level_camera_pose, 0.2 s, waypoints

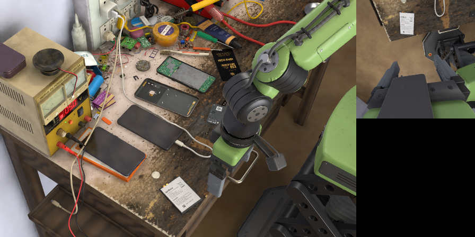R 138 832 551, -1 100 1, 59 -1 81, 94. Camera 1759, 3 77 63, 100 -4 0
R534708388499600501559499581094

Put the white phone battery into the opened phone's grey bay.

R529716390496600504563500577082
